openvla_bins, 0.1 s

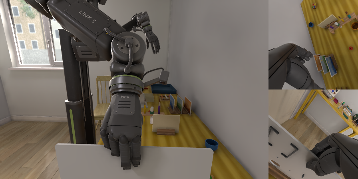R -4 125 240, 1 95 31, -6 31 -95, 0, tips 13 34 103, 19 44 105, 5 44 105, -9 34 48, -18 34 44. L 115 -271 906, 15 74 66, -41 -56 72, 81, tips 13 10 103, 18 -89 104, 3 -90 105, -11 -90 102, -24 -88 86. Base. Camera 406, 0 -97 -25

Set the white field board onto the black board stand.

127 119 128 137 134 123 1 128 128 128 128 128 128 128 128 128 128 128 128 128 128 128 128 128 128 128 128 128 255 128 128 128 128 128 128 128 128 128 128 128 128 128 128 128 128 128 128
